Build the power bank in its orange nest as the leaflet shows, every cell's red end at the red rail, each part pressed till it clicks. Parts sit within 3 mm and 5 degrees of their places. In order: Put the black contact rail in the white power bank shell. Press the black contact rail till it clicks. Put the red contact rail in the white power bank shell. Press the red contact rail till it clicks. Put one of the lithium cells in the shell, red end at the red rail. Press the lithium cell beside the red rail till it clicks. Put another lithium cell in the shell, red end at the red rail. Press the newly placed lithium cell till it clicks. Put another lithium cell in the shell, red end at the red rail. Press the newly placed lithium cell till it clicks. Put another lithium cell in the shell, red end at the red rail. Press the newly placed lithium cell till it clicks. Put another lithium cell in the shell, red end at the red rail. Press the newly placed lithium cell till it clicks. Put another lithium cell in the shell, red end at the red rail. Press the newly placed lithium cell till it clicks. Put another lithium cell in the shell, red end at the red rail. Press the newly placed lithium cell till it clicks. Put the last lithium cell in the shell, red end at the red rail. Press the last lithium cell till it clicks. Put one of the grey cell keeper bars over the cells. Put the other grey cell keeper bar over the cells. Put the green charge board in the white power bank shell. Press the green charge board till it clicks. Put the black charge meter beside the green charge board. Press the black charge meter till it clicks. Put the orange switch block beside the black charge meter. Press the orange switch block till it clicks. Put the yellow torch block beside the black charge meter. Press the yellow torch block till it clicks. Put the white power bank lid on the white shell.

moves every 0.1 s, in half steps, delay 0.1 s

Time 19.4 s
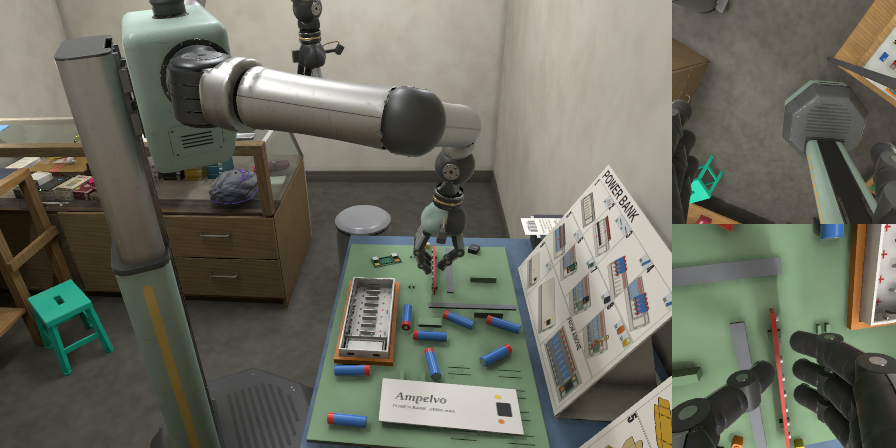C530 R543667488486599502402486515012t500484645i523514646m500514647r477514646e521565428 L479610618499600500533500406126t500576645i523426647m500426647r477426647e414506644

R498498499500500500500
hold
hold
R494520503501494498500
R492538507501492498500
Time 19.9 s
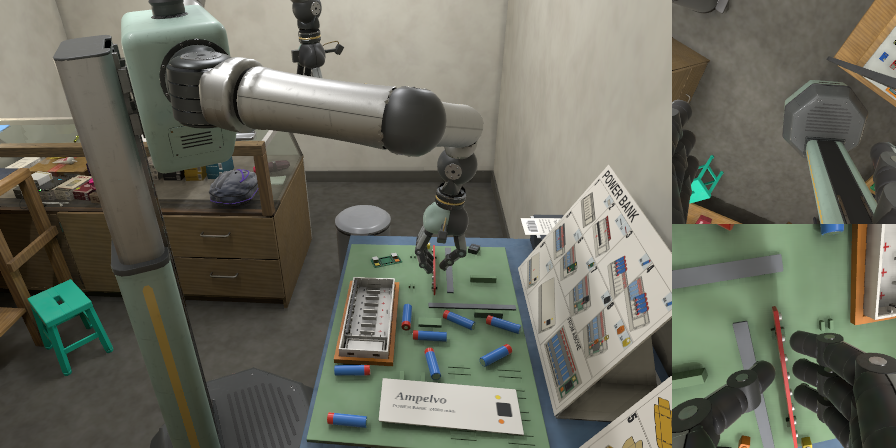C530 R544667489486599502403486519012t500484645i523514646m500514647r477514646e522565428 L478610618499600500533500406126t500576645i523426647m500426647r477426647e414506644

R494538503501494498500
R497528501
R497520498
R497510498
R498504499
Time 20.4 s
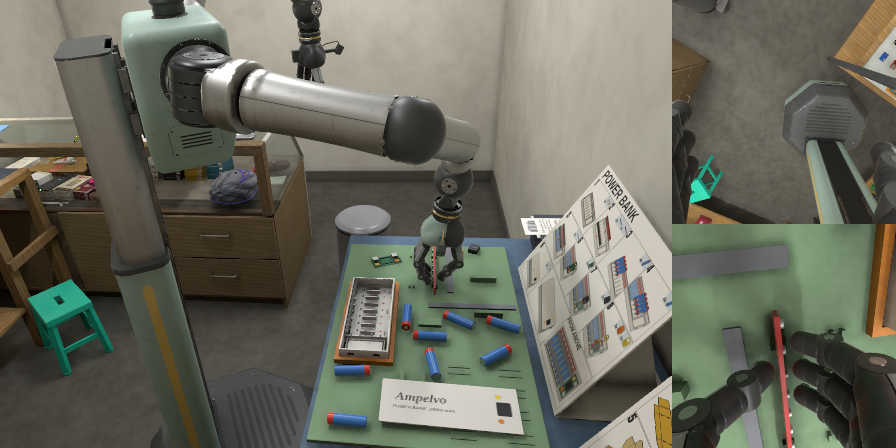C530 R543676490487599503402487515012t500484645i523514646m500514647r477514646e522569430 L478610618499600500533500406126t500576645i523426647m500426647r477426647e414506644

hold
hold
hold
R498500499t500503500i500497500m500495499r500497500
R498500499499500502500t500504500i500495500m500494499r500495500
R498500499t500504500
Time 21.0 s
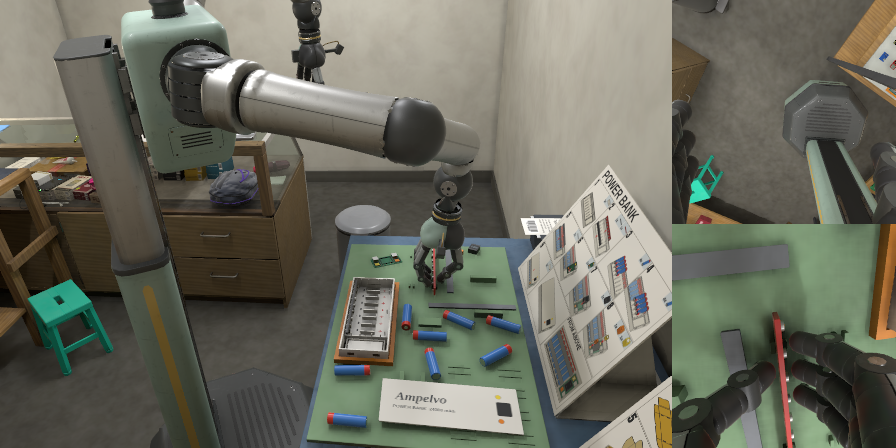C530 R543677490487599503402487515009t500485645i523512646m500512647r477512646e522570430 L478610618499600500533500406126t500576645i523426647m500426647r477426647e414506644

Rt500504500i500495500m500495500r500495500
Rt500504500i500495500m500496500r500495500
Rt500502500i500495500m500496500r500495500
Rt500502498i500500499m500500499r500500499
R498498499t500506497i500499499m500499499r500499499
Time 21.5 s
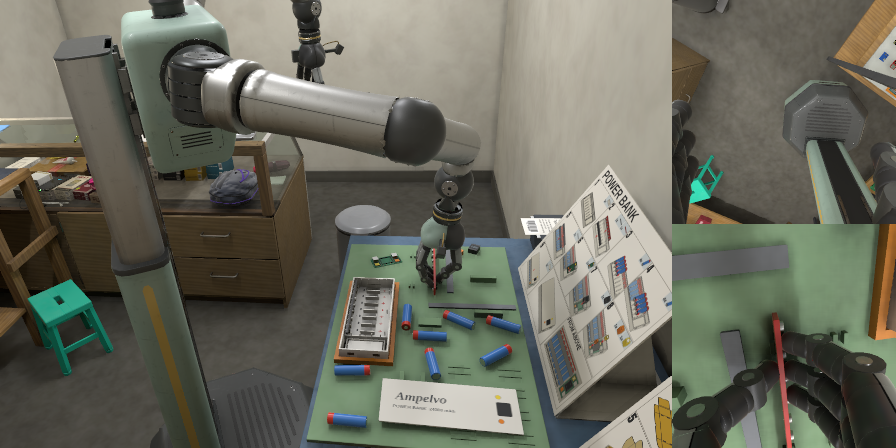C530 R543677490486599502402486515001t500488645i523507647m500507647r477507647e522570431 L478610618499600500533500406126t500576645i523426647m500426647r477426647e414506644

R498490499t500509496i500498498m500498498r500498498
R498476499
R500454500i500496498m500496498r500496498
R494438494e498466487
R478438474497500501500m500496499e491452475
